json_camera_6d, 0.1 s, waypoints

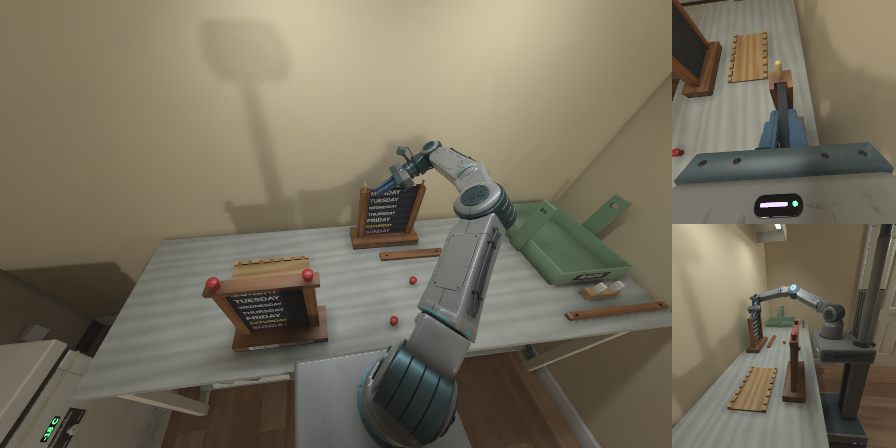R 168 -127 864, -76 52 39, -10 -69 71, 11. Base. Camera 800, 0 -71 -71
{"arm": {"position": [0.168, -0.127, 0.864], "rotation": [-0.640, -0.503, -0.581, -0.102, -0.694, 0.713], "gripper": 0.011}, "base": [0.000, 0.000, 0.000]}

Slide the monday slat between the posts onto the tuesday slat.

{"arm": {"position": [0.168, -0.127, 0.864], "rotation": [-0.645, -0.500, -0.578, -0.101, -0.694, 0.713], "gripper": 0.037}, "base": [0.000, 0.000, 0.000]}
